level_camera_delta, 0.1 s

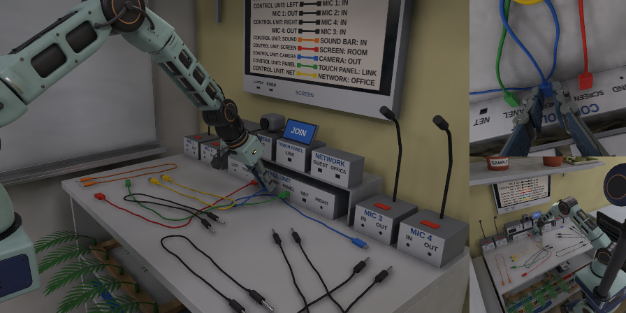R 89 446 1098, 45 82 36, -63 0 78, 16. Base. Camera 1309, 0 32 95, 100 0 0

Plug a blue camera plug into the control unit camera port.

R510500507501500499484 B500500500
